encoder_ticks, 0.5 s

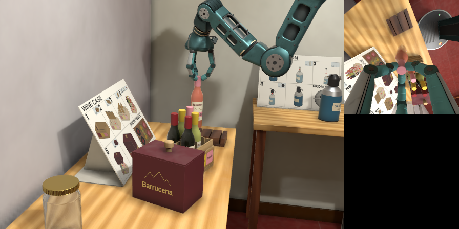R joints -2 14 117 -30 -100 -146, 466 -43 280, 1 -1 -100, -69 72 -1, 17, tips 0 -18 151, 15 8 150, -14 8 150. Torso joints 812. Base. Camera 28 1242 537, 37 -89 -28, -92 -39 2
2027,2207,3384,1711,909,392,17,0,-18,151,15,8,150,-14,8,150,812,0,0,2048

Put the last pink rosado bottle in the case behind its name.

1906,2142,3601,1837,829,191,2,0,-1,142,-8,-4,135,8,-5,135,812,0,0,2048
